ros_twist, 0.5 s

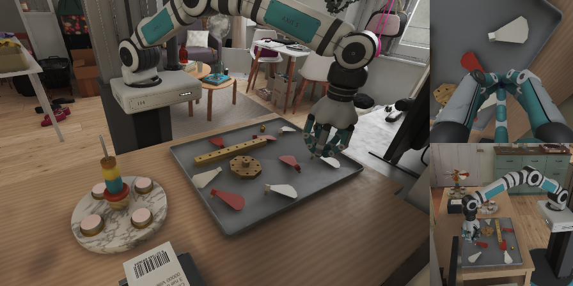R 708 258 88, 0 0 -100, 84 -54 0, 13, tips 0 -15 146, 14 -4 146, 9 12 146, -9 12 146, -14 -5 146. Base. Camera 959 -258 431, -68 47 -56, 55 83 3

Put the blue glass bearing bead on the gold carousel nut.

twist: {linear: {x: -0.060, y: -0.203, z: 0.097}, angular: {x: 0.00, y: 0.00, z: 0.00}}
gripper: {position: 0.000}
thumb: {thumb_x: 0.000, thumb_y: 0.000, thumb_z: 0.000}
index: {index_x: 0.000, index_y: 0.000, index_z: 0.000}
middle: {middle_x: 0.000, middle_y: 0.000, middle_z: 0.000}
ring: {ring_x: 0.000, ring_y: 0.000, ring_z: 0.000}
little: {little_x: 0.000, little_y: 0.000, little_z: 0.000}
cmd_vel: {linear: {x: 0.000, y: 0.000}, angular: {z: 0.000}}
